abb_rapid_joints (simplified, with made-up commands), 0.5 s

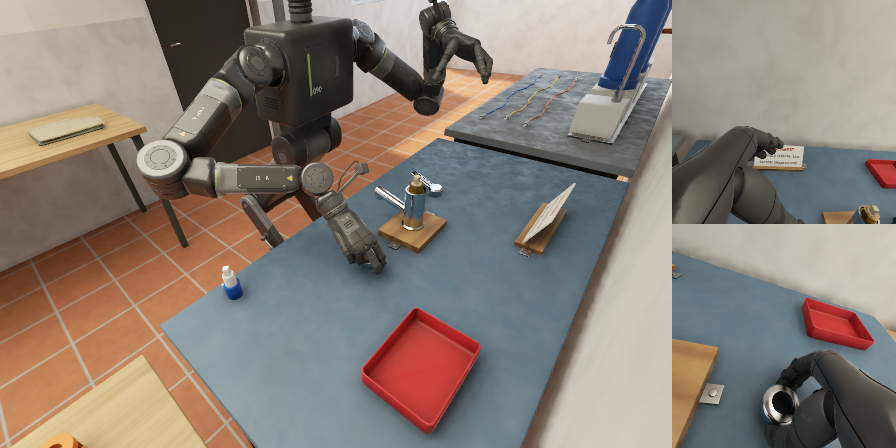R joints 29 68 -50 120 27 -58 86, 437 -294 17, 11 25 -96, 93 -37 1, 41, tips 15 18 124, 24 74 125, 6 74 125, -10 44 55, -22 42 51. L joints 42 32 -8 138 52 -95 76, 421 126 322, 21 -71 -67, -98 -18 -11, 96, tips 15 12 123, 21 -106 124, 4 -106 125, -13 -107 122, -28 -104 102. Torso joints 290. Base. Camera 762 -755 546, -54 59 -60, 77 64 -7
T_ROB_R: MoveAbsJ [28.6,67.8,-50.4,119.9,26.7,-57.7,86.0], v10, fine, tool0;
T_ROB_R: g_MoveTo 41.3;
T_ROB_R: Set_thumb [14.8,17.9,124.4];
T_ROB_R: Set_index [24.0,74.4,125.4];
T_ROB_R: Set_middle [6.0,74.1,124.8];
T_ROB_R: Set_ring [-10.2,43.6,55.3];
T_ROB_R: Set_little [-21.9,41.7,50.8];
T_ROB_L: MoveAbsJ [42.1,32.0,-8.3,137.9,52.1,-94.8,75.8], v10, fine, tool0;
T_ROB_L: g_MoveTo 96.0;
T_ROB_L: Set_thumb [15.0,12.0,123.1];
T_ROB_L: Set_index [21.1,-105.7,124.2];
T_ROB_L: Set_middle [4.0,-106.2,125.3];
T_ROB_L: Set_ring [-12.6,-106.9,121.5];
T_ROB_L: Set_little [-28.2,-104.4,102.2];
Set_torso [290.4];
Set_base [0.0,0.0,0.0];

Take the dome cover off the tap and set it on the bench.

T_ROB_R: MoveAbsJ [28.7,67.7,-50.5,119.8,27.1,-57.7,85.9], v10, fine, tool0;
T_ROB_R: g_MoveTo 46.8;
T_ROB_R: Set_thumb [14.8,14.3,124.1];
T_ROB_R: Set_index [23.8,77.7,125.3];
T_ROB_R: Set_middle [6.0,76.8,124.9];
T_ROB_R: Set_ring [-10.4,43.9,54.9];
T_ROB_R: Set_little [-21.4,41.5,51.2];
T_ROB_L: MoveAbsJ [42.2,32.0,-8.3,137.9,52.1,-94.9,75.8], v10, fine, tool0;
Set_base [-0.1,-0.1,0.0];
